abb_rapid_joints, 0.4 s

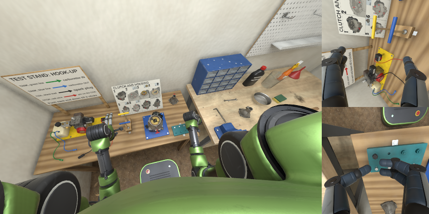R joints 10 -13 106 -39 -86 -100, 375 -342 897, 0 0 -100, -1 100 0, 16, tips 0 -17 130, 12 16 130, -12 15 131. L joints 4 -18 136 0 -109 0, 447 247 1077, 76 5 -64, -64 -4 -76, 126, tips 0 75 145, 12 -74 147, -12 -74 147. Torso joints 772. Base. Head -12 58. Camera 99 -14 1764, 52 -11 -85, -21 -98 0
T_ROB_R: MoveAbsJ [9.9,-12.8,105.9,-39.1,-85.7,-100.1], vmax, fine, tool0;
T_ROB_R: g_MoveTo 15.8;
T_ROB_R: Set_thumb [0.0,-17.2,129.7];
T_ROB_R: Set_index [11.5,16.1,130.4];
T_ROB_R: Set_middle [-11.5,15.4,130.6];
T_ROB_L: MoveAbsJ [4.3,-17.7,136.1,0.1,-108.5,-0.3], vmax, fine, tool0;
T_ROB_L: g_MoveTo 126.1;
T_ROB_L: Set_thumb [0.0,75.2,145.4];
T_ROB_L: Set_index [11.5,-74.1,146.5];
T_ROB_L: Set_middle [-11.5,-74.1,146.5];
Set_torso [772.2];
Set_base [0.0,0.0,0.0];
Set_head [-11.9,58.1];

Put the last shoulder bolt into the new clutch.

T_ROB_R: MoveAbsJ [9.5,-12.0,99.5,-39.7,-81.5,-95.5], vmax, fine, tool0;
T_ROB_R: g_MoveTo 15.5;
T_ROB_R: Set_thumb [0.0,-16.4,129.6];
T_ROB_R: Set_index [11.5,15.3,130.3];
T_ROB_R: Set_middle [-11.5,15.2,130.5];
